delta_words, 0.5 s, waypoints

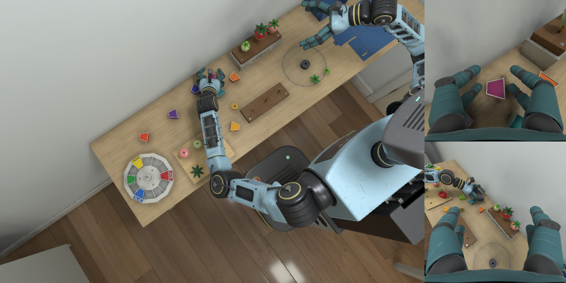R 319 865 557, -80 58 14, 6 -14 99, 112, tips 19 -66 131, 19 66 131, -19 66 131, -19 -66 131. L 8 1166 519, 6 57 82, 100 0 -8, 48, tips 19 32 131, 19 -32 131, -19 -32 131, -19 31 131. Base. Camera 1213, 1 98 19, 100 -1 0

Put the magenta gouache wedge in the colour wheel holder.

R right 0 tipaway 0 L left 1 down 7 near 1 tipaway 0 close 9t500495500i500505500m500505500r500495500 B500500500
